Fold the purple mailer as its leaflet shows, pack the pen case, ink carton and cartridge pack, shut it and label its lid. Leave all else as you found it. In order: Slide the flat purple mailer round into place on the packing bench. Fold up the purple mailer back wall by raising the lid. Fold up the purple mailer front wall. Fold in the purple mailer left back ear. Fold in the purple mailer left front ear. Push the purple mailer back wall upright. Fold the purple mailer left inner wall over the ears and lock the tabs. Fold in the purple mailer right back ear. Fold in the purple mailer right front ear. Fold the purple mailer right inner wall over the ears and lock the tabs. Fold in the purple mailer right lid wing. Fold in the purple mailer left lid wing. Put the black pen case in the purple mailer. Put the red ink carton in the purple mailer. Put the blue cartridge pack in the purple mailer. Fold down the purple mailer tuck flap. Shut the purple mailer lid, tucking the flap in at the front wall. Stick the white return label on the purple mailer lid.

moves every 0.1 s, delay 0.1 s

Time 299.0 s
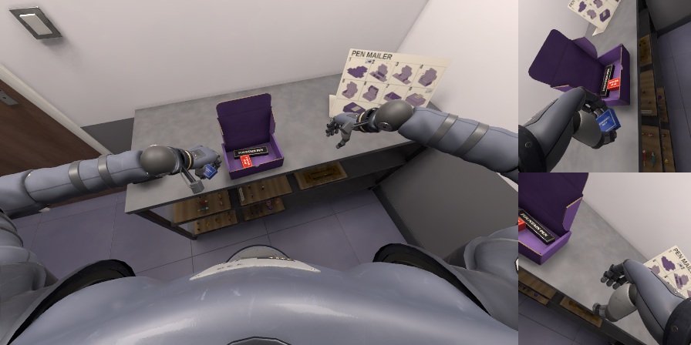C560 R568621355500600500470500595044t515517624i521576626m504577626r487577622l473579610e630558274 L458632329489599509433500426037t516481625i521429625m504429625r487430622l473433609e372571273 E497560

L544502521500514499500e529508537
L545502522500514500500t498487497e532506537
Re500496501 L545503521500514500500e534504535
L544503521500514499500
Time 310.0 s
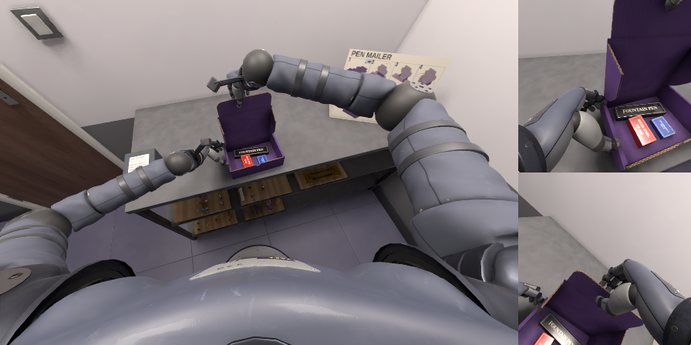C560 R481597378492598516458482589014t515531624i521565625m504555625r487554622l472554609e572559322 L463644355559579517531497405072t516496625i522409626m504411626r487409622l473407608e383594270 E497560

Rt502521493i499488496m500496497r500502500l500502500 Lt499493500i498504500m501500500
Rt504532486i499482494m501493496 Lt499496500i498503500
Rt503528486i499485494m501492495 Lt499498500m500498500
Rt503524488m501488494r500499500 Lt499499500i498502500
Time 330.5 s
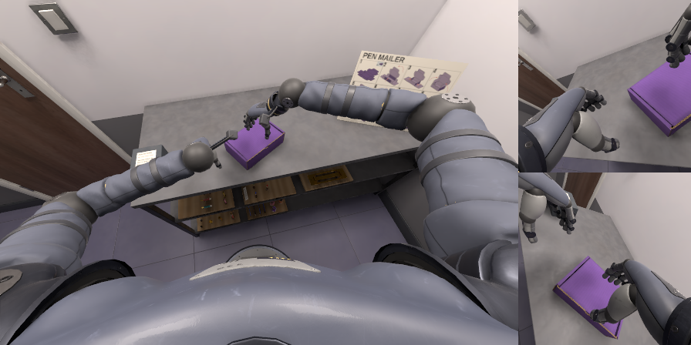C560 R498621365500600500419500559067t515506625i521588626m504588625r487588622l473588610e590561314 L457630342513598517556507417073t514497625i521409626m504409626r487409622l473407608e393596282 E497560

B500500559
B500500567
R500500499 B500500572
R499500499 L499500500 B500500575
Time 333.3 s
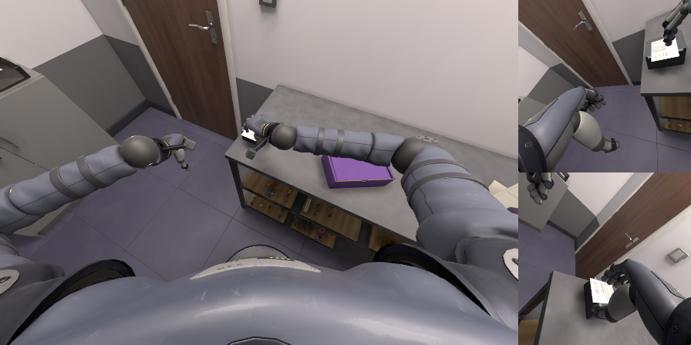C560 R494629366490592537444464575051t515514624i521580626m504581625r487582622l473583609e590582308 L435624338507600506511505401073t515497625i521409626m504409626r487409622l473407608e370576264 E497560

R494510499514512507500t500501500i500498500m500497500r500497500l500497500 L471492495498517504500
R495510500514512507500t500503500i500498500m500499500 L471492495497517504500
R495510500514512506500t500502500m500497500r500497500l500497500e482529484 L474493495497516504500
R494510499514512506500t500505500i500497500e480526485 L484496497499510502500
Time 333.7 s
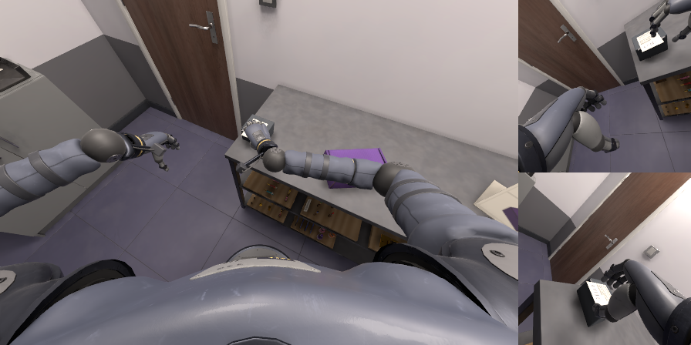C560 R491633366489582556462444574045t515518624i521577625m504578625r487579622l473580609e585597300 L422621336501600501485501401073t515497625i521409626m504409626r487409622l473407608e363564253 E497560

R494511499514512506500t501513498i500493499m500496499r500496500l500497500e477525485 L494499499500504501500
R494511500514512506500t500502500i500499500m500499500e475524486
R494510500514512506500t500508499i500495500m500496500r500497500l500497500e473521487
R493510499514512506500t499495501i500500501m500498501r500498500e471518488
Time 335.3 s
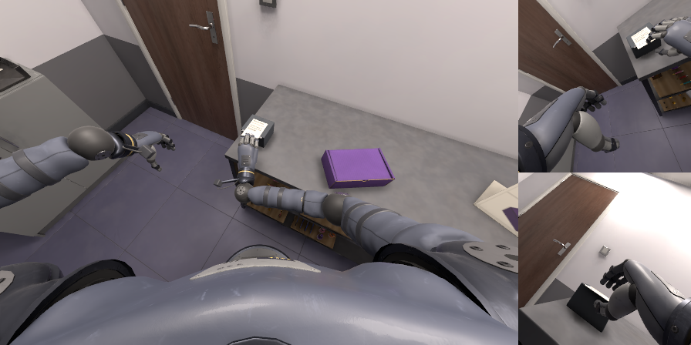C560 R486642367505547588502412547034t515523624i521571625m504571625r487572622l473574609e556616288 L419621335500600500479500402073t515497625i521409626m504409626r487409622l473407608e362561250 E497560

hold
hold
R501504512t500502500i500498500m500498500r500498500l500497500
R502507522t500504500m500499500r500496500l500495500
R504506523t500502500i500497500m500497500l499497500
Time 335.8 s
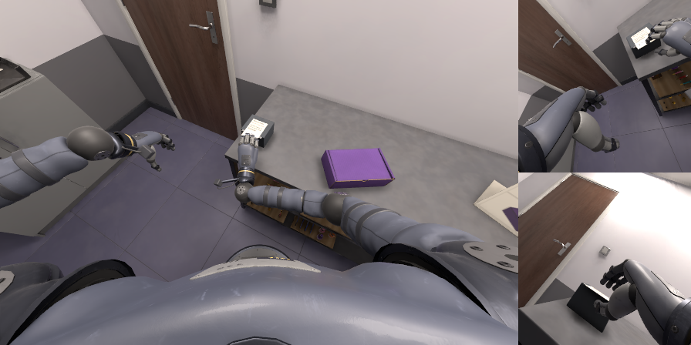C560 R486643369505547588502412547033t515523624i521570625m504571625r487571622l473573609e555616289 L419620335500600500479500402073t515497625i521409626m504409626r487409622l473407608e362561250 E497560

R507503518t500502500m500499500r500496500l499496500
R508501515t501508498i500495499m500497499r500497500l500497500
R508500513t500503500i500497500m500496500
R505500508t500502500i500498500m500499500
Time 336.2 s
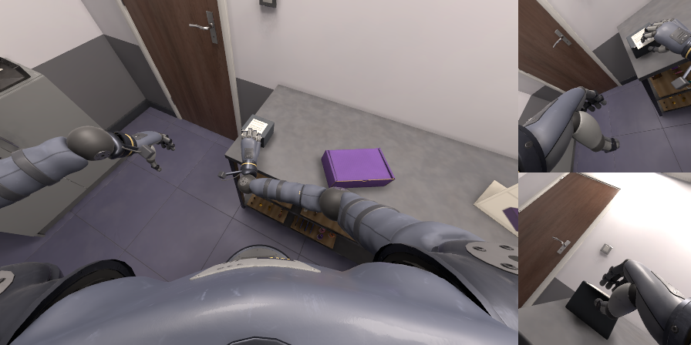C560 R488644377505547588502412547025t515527624i521567625m504569625r487566622l472568609e553614291 L419621335500600500479500402073t515497625i521409626m504409626r487409622l473407608e362561250 E497560

R502500503t500508498i500495498m500497499
Rt500499500i500499500m500499500
R500500500t500504499i500497500m500498500r500495500l500495500
Rt499497502i500501501m500499501r500497500l500497500
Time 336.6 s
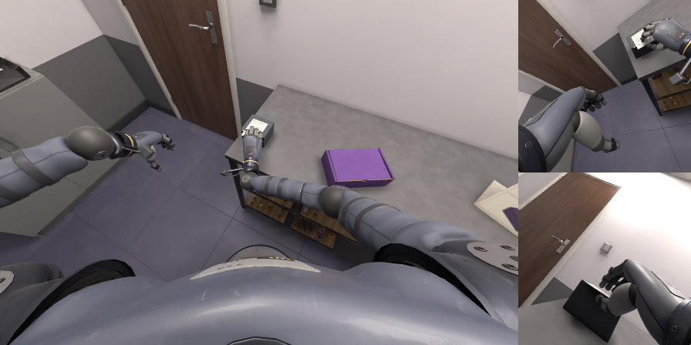C560 R490645379505547588502412547015t516534622i521562624m504565624r487565622l473567609e554613292 L419621335500600500479500402073t515497625i521409626m504409626r487409622l473407608e362561250 E497560

Rt499500502i500497501m500496501r500495500l500496500
Rt500500501i500497500m500496500r500495500l500496500
Rt500504500i500495500m500495500r500495500l500496500
Rt500505500i500495500m500495500r500495500l500496500
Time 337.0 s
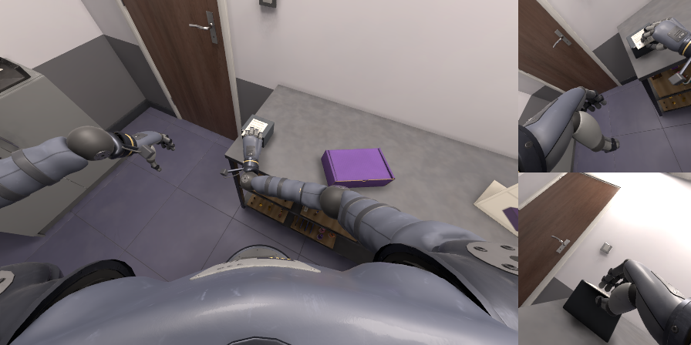C560 R489645379505547588502412547015t515532624i521561625m504562625r487560622l473562609e554613292 L419621335500600500479500402073t515497625i521409626m504409626r487409622l473407608e362561250 E497560

Ri500496500m500495500r500495500l500496500
Rt500504500i500495500m500495500r500495500l500496500
Rt500505500i500495500m500495500r500496500l500496500
Rt500505500i500499500m500494500r500499500l500496500
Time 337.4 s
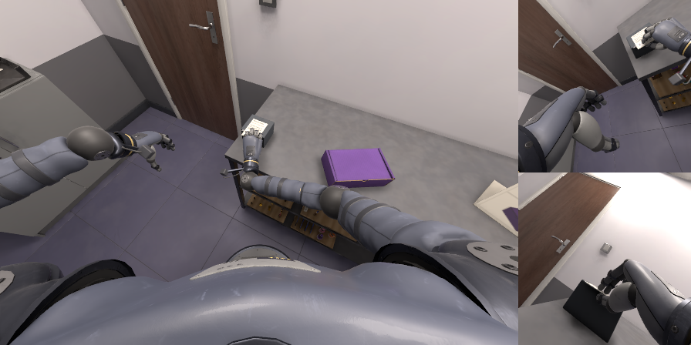C560 R489645380505547588502412547004t515537624i521556626m504556626r487554622l473557609e554613292 L419621335500600500479500402073t515497625i521409626m504409626r487409622l473407608e362561250 E497560

Rt500502499i500497499m500498499r500498499l500495500
Rt501510496i500493497m500497498r501497499l500496500
Rt502518492i499489495m501495496r501497499
Rt502520492i499487495m501493496r501497499
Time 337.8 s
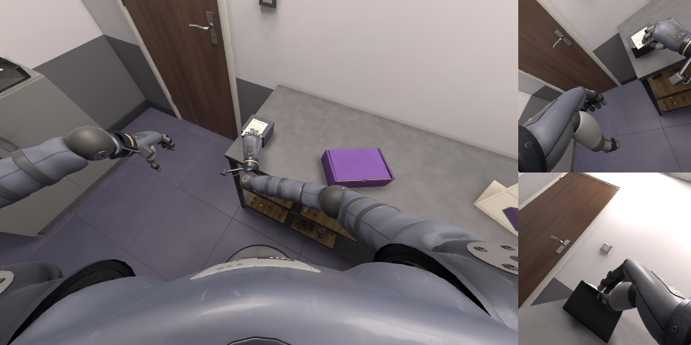C560 R489644380505547588502412547000t515539624i521554626m504555626r487552622l473551609e554613292 L419621335500600500479500402073t515497625i521409626m504409626r487409622l473407608e362561250 E497560

Rr500497498
Rt502517493i499487495
hold
hold
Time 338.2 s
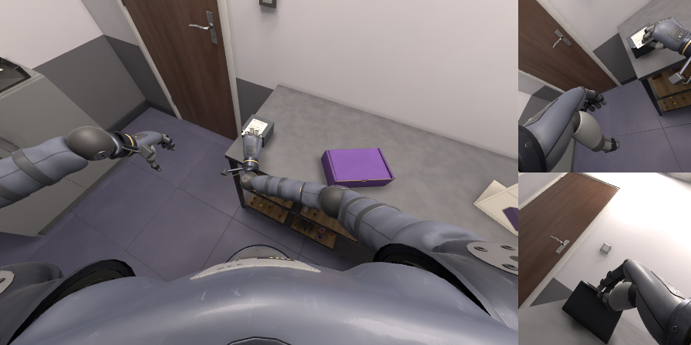C560 R490644380505546588502411546000t516542623i522554626m505554625r487551621l473550609e554613292 L419621335500600500479500402073t515497625i521409626m504409626r487409622l473407608e362561250 E497560

R496498493
R493494486
R488489479499499501500
R488483476e505502498
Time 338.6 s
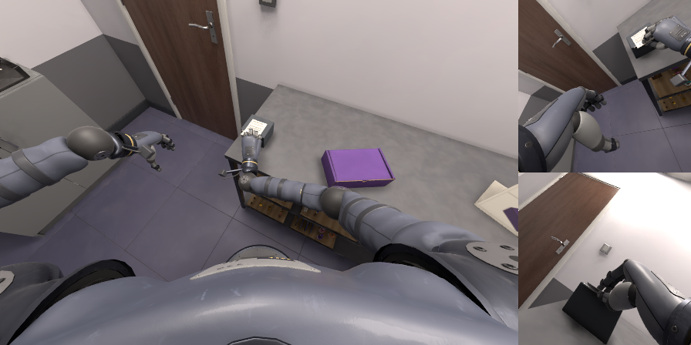C561 R488642376505547588502412547000t516542623i522553626m505553625r487550621l473550609e554614290 L419621335500600500479500402073t515497625i521409626m504409626r487409622l473407608e362561249 E497560

R491481480
R492479483t501515494i498487494
R493474483
R495465481
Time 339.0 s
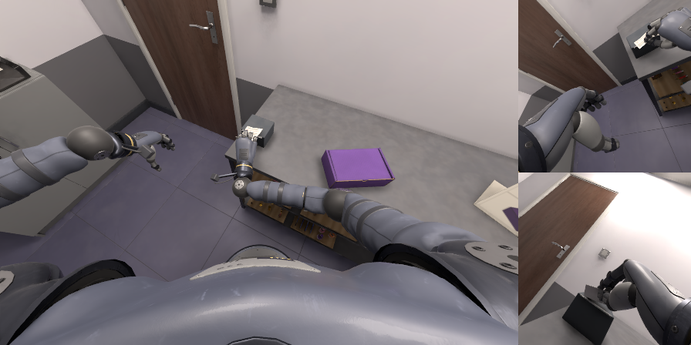C560 R484634368504547588502412547000t516543623i522552625m505553625r488549620l473550609e556615290 L419620335500600500479500402073t515497625i521409626m504409626r487409622l473407608e362561250 E497560

R497457479e509498503
R498457480e508496504
R500473488
R501491497
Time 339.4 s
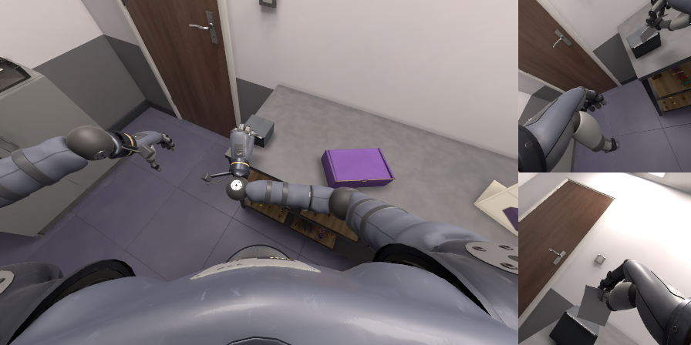C560 R482617359504547588503412547000t516542623i522552625m505553625r488549620l473550609e560614291 L419620335500600500479500402073t515497625i521409626m504409626r487409622l473407608e362561250 E497560

hold
hold
hold
B500500493
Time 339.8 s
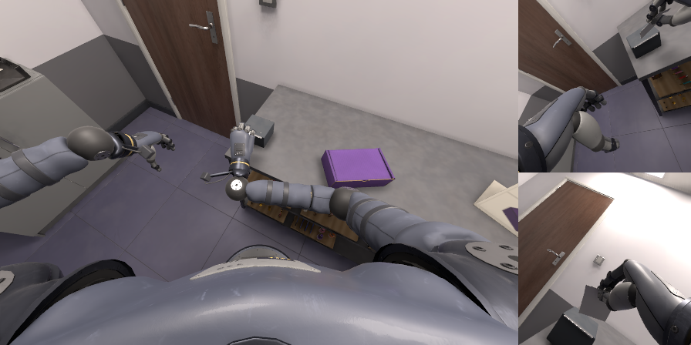C560 R482616359505547588502412547000t516542623i522552625m505553625r488549620l473550609e560614291 L419621335500600500479500402073t515497625i521409626m504409626r487409622l473407608e362561250 E497560

B500500479
B500500462
R502500501 L502500501 B500500449
B500500440
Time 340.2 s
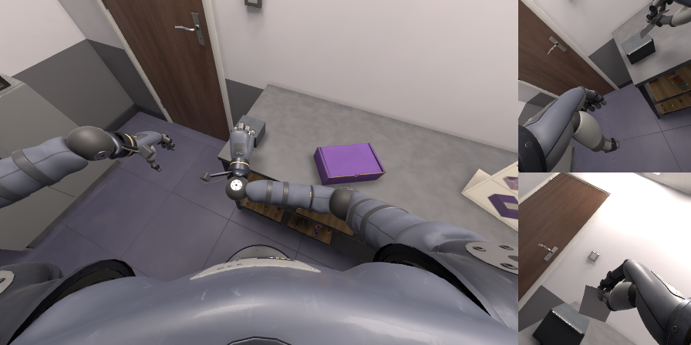C560 R483616359505547588502412547000t516542623i522552625m505553625r488549620l473550609e559614292 L419621335500600500479500402073t515497625i521409626m504409626r487409622l473407608e362561248 E497560

R502500500 L502499501 B500500433
B500500429
B500500428
B500500431
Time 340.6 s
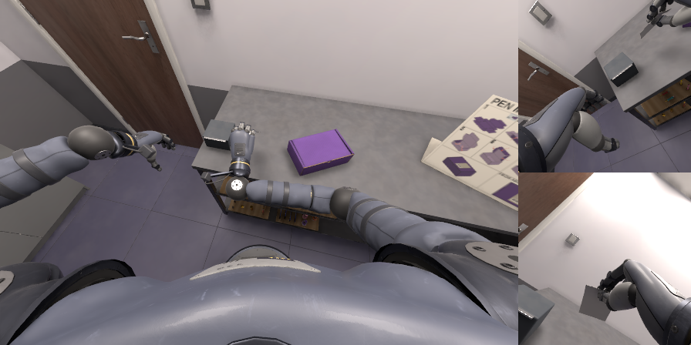C560 R483616359505547588502412547000t516542623i522552625m505553625r488549620l473550609e558614292 L419620335500600500479500402073t515497625i521409626m504409626r487409622l473407608e361561247 E497560

B500500438
B500500448
L499500499 B500500460
B500500474
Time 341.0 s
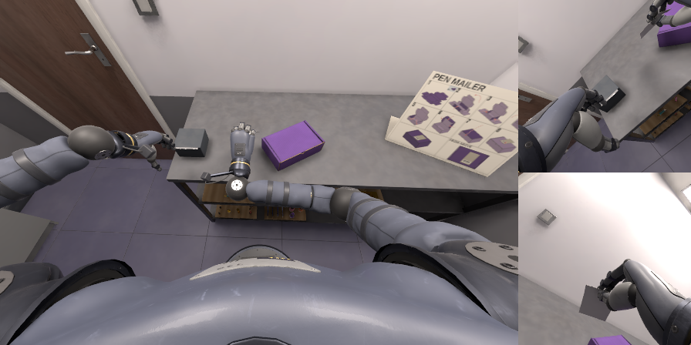C560 R483616359504547588503412547000t516542623i522552625m505553625r488549620l473550609e559614291 L419620335500600500479500402073t515497625i521409626m504409626r487409622l473407608e361561248 E497560

B500500488
R498500499 L498500498
hold
hold
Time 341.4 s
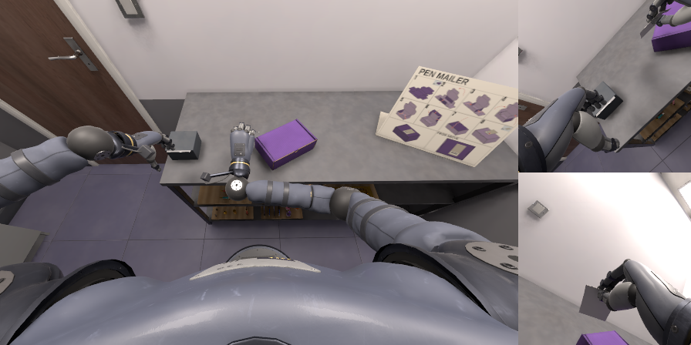C560 R482616359504547588502412547000t516542623i522552625m505553625r488549620l473550609e560614291 L419621335500600500479500402073t515497625i521409626m504409626r487409622l473407608e362561250 E497560

hold
hold
R513498504495495499500 L520496506500501500500t501499500m500501500r500501500
R524496507490489498500 L538492512499503500500t501494500i500503500m500502500l500501500
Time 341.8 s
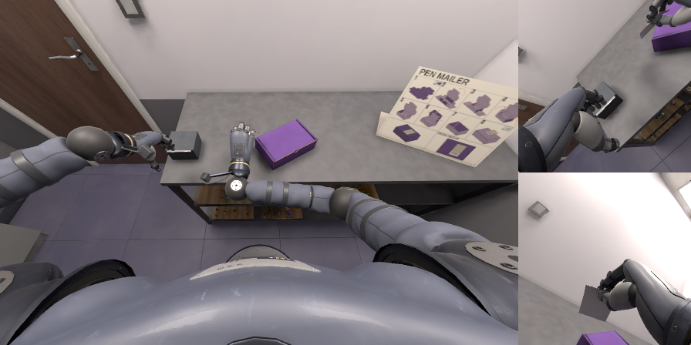C560 R483616359504548588502412548000t516542623i522552625m505553625r488549620l473550609e560614291 L419620335500600500479500402073t515497625i521409626m504409626r487409622l473407608e362561250 E497560

R531495510488487498500 L548490516499503500500t500499500i499500500m500501500
R531496510488487499500e549480505 L548490517499503500500t500495500i500503500m500502500
R529495508488487498500e548475505 L546490515499503500500t500502500i500500499m500500499l500501501
R527495507488487498500e546473503 L544491514499503500500t500501500i500499500r500501500l500500501
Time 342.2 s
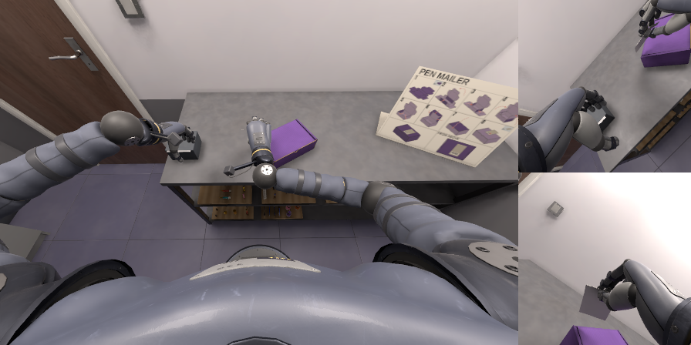C560 R494615362489563577489422562000t516542623i522552625m505553625r488549620l473550609e579608292 L439616342500600498474498403067t515493625i521411626m504411626r487409622l473408608e368571265 E497560

R528495507488487498500e544470502 L545491514500503500500i500499500l500502501
R530496508489487498500e543467499 L546491515500503500500i500501500m500501500r500502500l500501500
R533497507493486500500e543468491 L547490515499503500500
R535498506498485501500e543470483 L546490515499503500500m500500501
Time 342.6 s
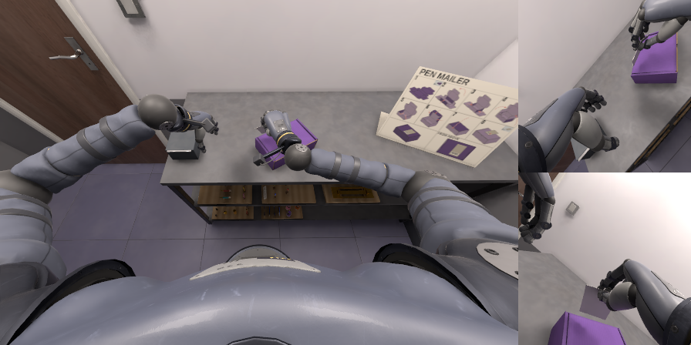C560 R507613365478575563474434570000t516542623i522552625m505553625r488549620l473550609e599595293 L459612348500600497470497405068t515494625i521411625m504411625r487411622l473411609e381577283 E497560

R537499505502484502500e540475476 L545490514500503499500t500495500i500502500m500501500
R538499505504483503500 L545491514500503499500t500501500i500501500m500500501l499497499
R537500504504483503500 L544494515499503500500t500497500i500503500m500502500
R534501504504483503500 L541497515499504500500t500499500i500502500m500503500r500503500l499499499e535496524
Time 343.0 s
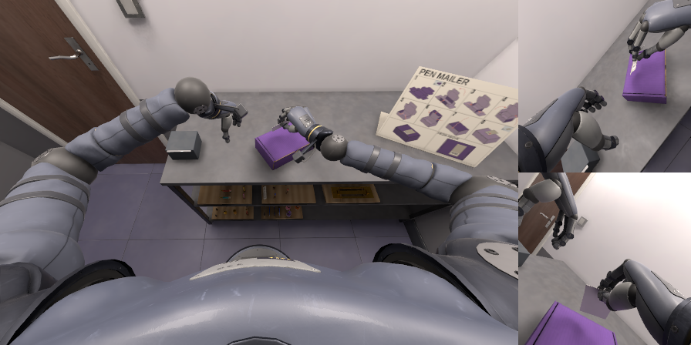C560 R523613367461572557460431560000t516542623i522552625m505553625r488549620l473550609e616584283 L479608354500600496465496406066t515493625i521413625m504412625r487411622l473413610e397578298 E497560

R527506504504483504500 L536504515499507500500t500496500i500503501m500501500
R520511505505485505500 L531512516498511500500t500499500i500503500m500503500l499499499
R511515506507488508500 L525520516496514499500t500499500i500502500m500501500r500503500l499500499
R504517507509490511500t502514494m500494497r500500501 L521525517496515499500t500494500i500504500m500503500r500505500l499502499
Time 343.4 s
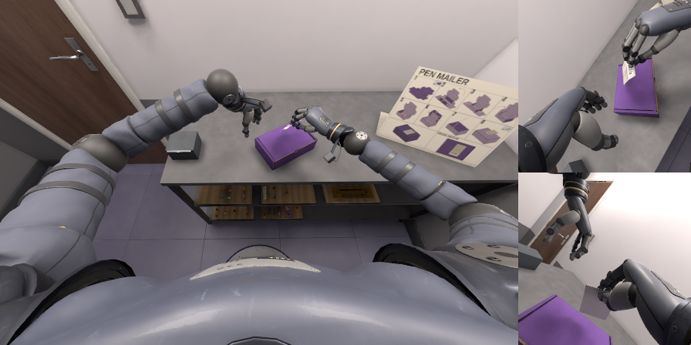C560 R533616369444565551452424544000t516542623i522552625m505553625r488549620l473550609e617593271 L495612361499600492453493412060t515490625i521417626m504415625r487414622l473416611e411578307 E497560

R499519508510490512500 L519529517496516500500t500501500i500501500m500501500l499499499
R497518508509491511500 L517528516496515500500t500497500i500503500m500502500l500500498
R498511504506495507500 L511517510498509499500t500499500i500501500m500503500l500498499
R499503501r500499500 Lt500497500i500502500m500501500l500501499
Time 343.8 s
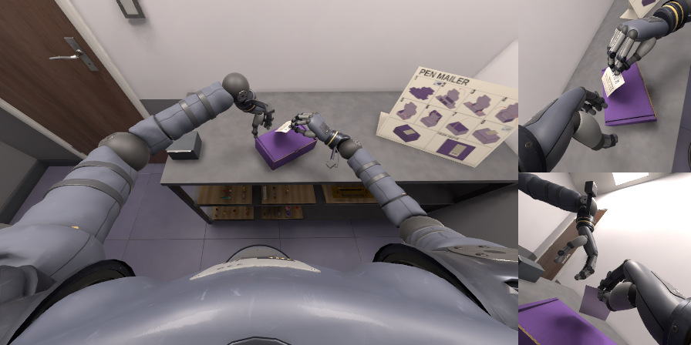C560 R532623372428548550461412528000t516542623i522552625m504553625r488549621l473550609e600611269 L503623368497599486435487425055t515488625i521420625m504417625r487419622l473417609e422580310 E497560

Lt500499500i500500499m500502500
Li500499500
Rr500498499 L499500500i500499500
Lm500501500
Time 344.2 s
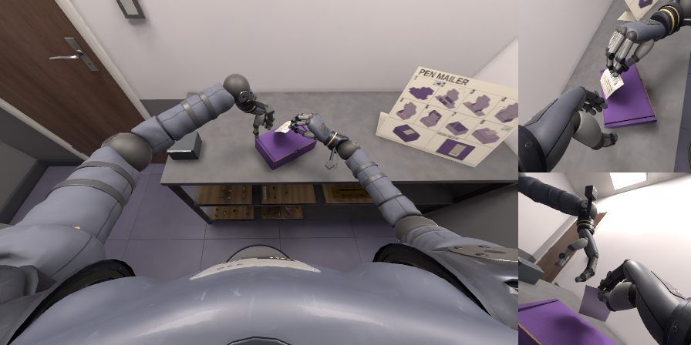C560 R532623372427547550461412526000t516542623i522552625m504553625r487548621l473550609e598612270 L503623368497599487434488425052t515486625i521420625m504419625r487419622l473418609e424581310 E497560

R500500501 L500501501
L500501501
hold
R500500500
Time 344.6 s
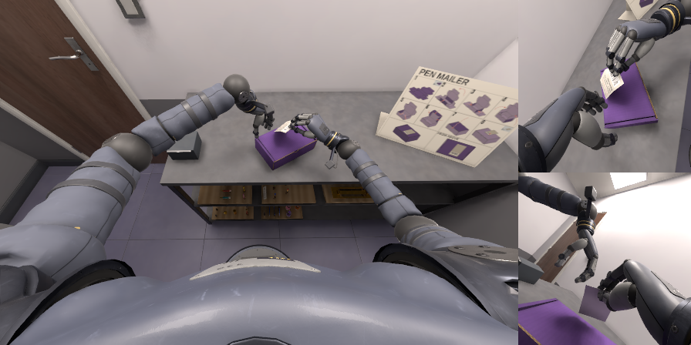C560 R532623372427547550461412527000t516542623i522552625m504553625r487547620l473550609e598612270 L503624368497599487435488425052t515486625i521419625m504420625r487419622l473418609e423581310 E497560

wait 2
R501513499500499500500
R503526498 L503501501
R504528494 L519508507
R506523491 L535516514
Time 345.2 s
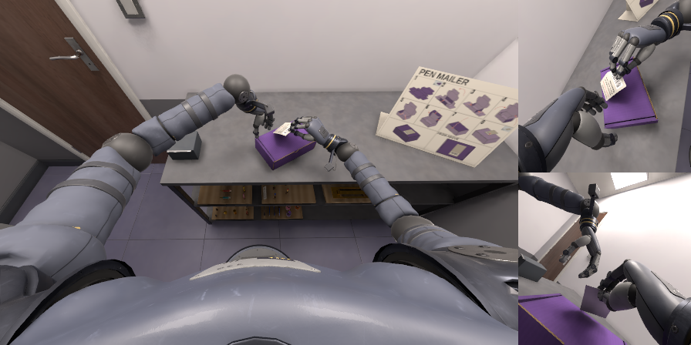C560 R533629372427547550461412526000t516542623i522552625m504553625r487547620l473550609e596613270 L503624369497599487435488425052t515486625i521419625m504420625r487419622l473418609e424581310 E497560

R507522490 L543520517
R507520492 L541523516500500501500e550495505
R503513495 L528529510e538496502
L513533505e522499500
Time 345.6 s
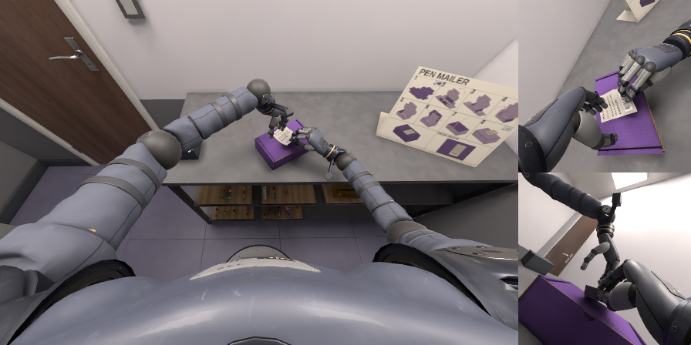C560 R535639368427547550461412526000t516542623i522552625m504553625r487546620l473550609e594616267 L519632375497599486435487426052t515486625i521419625m504420625r487419622l473418609e443580312 E497560

L504529502e511499500
L500519501e505498500
Ri498486494m500498500 L498512500e501500500
Li500496501m500497501
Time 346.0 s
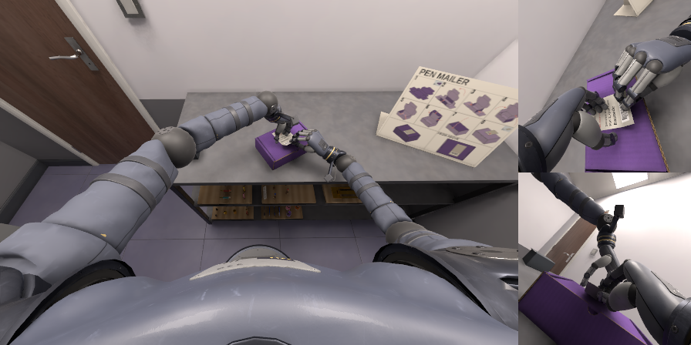C560 R536640368427547550461412527000t516541623i522553625m504550623r487546620l473550609e594616267 L524642377498599487434489425049t515486625i521423625m504422625r487419622l473418609e451579313 E497560

Li500494501
Lm500495501
R500501501500500500500t501517494i499485494l500499500 L497510499i500492501
Lm499494502
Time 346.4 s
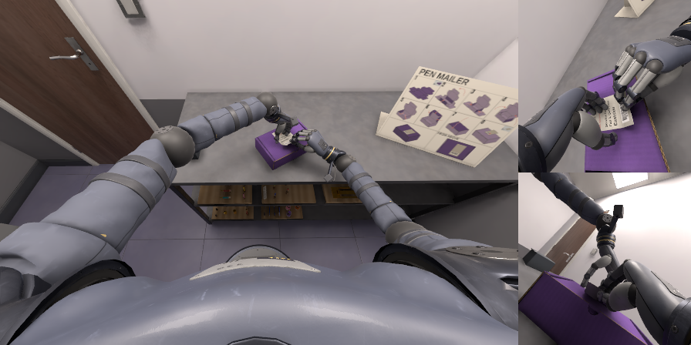C560 R535640368427547550461412527000t516541623i520553625m504550624r487546620l473550609e594616267 L524642377498599488434490425048t515486625i521424625m504423624r487419622l473418609e450578313 E497560

Li500491501
Li500491501m499494502
Li500490501m500493502
R500501502 Li500489501m500493503
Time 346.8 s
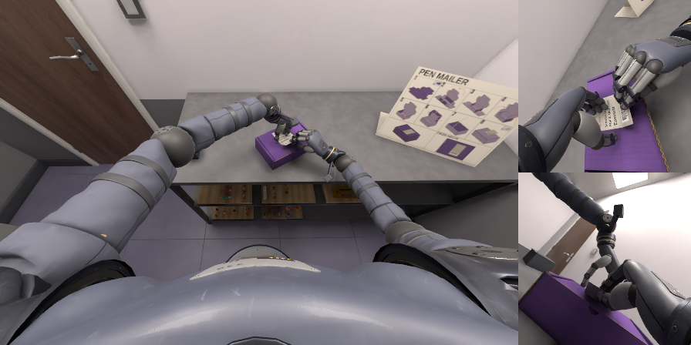C560 R535640369427547550461412526000t515541624i518553626m504550624r487546620l473550609e594616268 L524642377498599488434490425049t515486625i521423625m504422624r487419622l473418609e450579314 E497560

Lm500492503
Li500489501
Li500489500
Rt501512495i501487495 Lm499491502
Rt500504499i501496499m500499500 Li500489500
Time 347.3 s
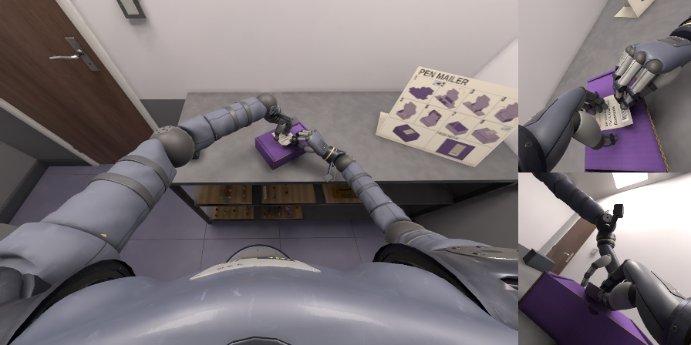C560 R535640369427547550461412526000t515541624i518553626m504550624r487546620l473550609e594616268 L524642377498599488434490425050t515486625i521421626m504421625r487419622l473418609e450579314 E497560

Rt500499500i500501500m500501500r500501500l500501500
R501502502t500498500i500502500m500502500r500503500l500503500 Li500488500
Rt500497500i499503500m500504500r500504500l500504500 Lm499491503
Rt500496500i499504500m500505500r500505500l500505500 Li501488500m500490503
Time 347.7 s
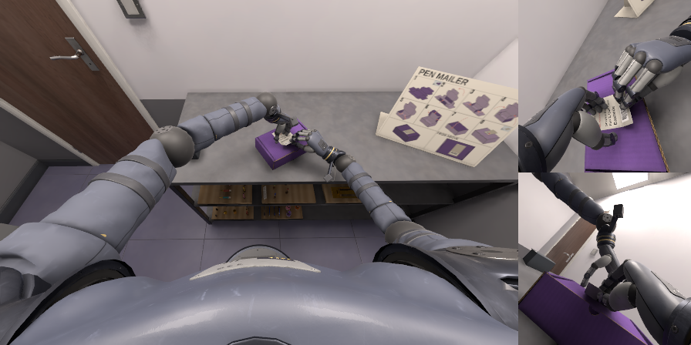C560 R535640369427547550461412526000t515539624i518554626m504552625r487548620l473551609e594616268 L524642377498599488434490425051t515486625i521421626m504421625r487419622l473418609e450579314 E497560

Rt500492500i501507499m500508500r500511501l500509500 Lm500490502
Rt500492500i502505499l500507500
Rt500492500i502503500r500508501l499507500 Li500494499
Ri502501501m500502501 Li500495499m499489502
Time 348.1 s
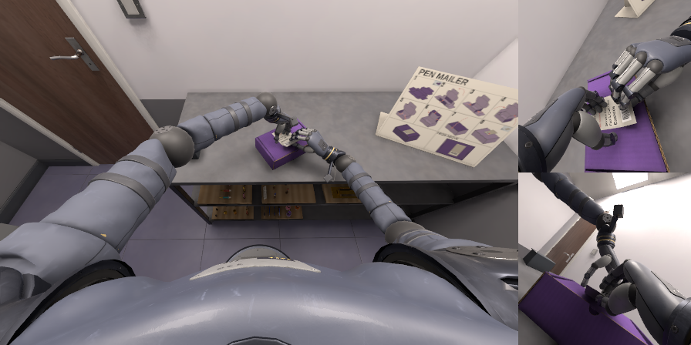C560 R535640369427547550461412526013t516532624i519561625m504560625r487559621l473560609e594616268 L524642377498599488434490425053t515486625i521416626m504421625r487419622l473418609e450579314 E497560

R501501502t499494500i501502500m500503500r500504501l500505500 Li500496499
R502498501m500503501l500503500 Li500499500
R502496500t498495500i501503500m500504500r500503500l500504500 Li500500501m499488503
R503496500r500502500 Li500501501
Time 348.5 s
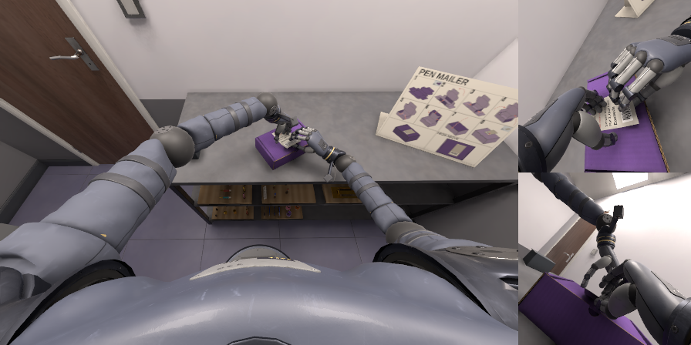C560 R535639368427547550461412526023t516525624i520563625m504563625r487563622l473565609e594616268 L524642377498599488434490425053t515486625i521414625m504421625r487419622l473418609e450579314 E497560

R504497499t499499500 Li500501501m499487503
R507497495t499502500 Li500502500
R510497491t500503500 Li500503500m500487502
R515495486t502505500 Li500503500m499486503
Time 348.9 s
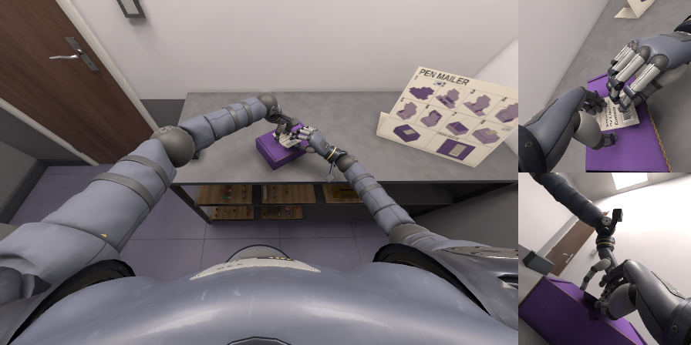C560 R536638366427547550461412526028t512522625i521564625m504565625r487565622l472568609e596616266 L525642377499599488434490425053t515486625i521416626m505421625r487419622l473418609e450578313 E497560

R521491482t503506499 Li500503500m498486503
R532487476t504508499
R538486475
R524492485 Lm497488503
